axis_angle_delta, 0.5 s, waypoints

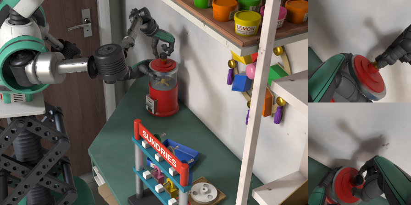R 569 -40 270, 0 2 -100, 99 13 1, 22, tips 15 21 124, 15 73 125, 6 43 72, -10 41 64, -21 38 57. L 567 -40 190, 84 -51 -17, -52 -85 0, 96, tips 15 14 122, 21 -111 120, 4 -110 124, -13 -109 121, -28 -103 103. Base. Camera 72 -1568 1147, 24 79 -57, 96 -29 0

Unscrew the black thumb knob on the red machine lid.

right position: 0.1 0.0 -0.1; rotation: 0.00 0.01 -1.00 62.6; thumb: 0.0 0.0 0.0; index: 0.0 -0.1 0.0; middle: 0.0 0.0 0.2; ring: 0.0 0.0 0.2; little: 0.0 0.0 0.3
left position: 0.0 0.0 0.0; rotation: -0.89 0.46 0.00 0.4; gripper: 9.5; thumb: -0.3 -2.5 0.4; index: 0.1 0.6 0.2; middle: 0.1 1.7 0.2; ring: 0.1 1.2 0.3; little: 0.1 0.4 0.2
base: 0.0 0.0 0.0
